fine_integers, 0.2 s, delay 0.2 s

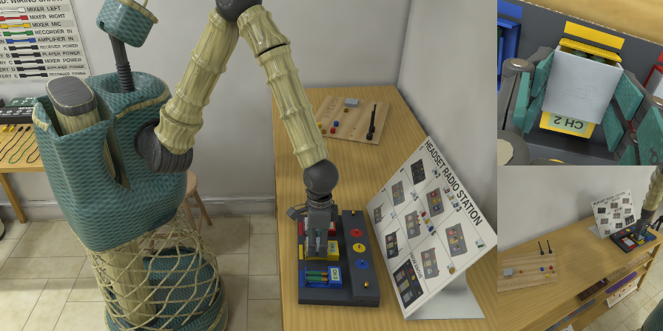R 279 -696 61, 0 0 -100, 62 78 0, 55. Base. Camera -296 -1299 901, 43 70 -57, 83 -55 -5
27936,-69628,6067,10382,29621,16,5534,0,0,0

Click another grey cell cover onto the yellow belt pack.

27872,-69464,4205,10387,29595,2,4673,-2,2,-1
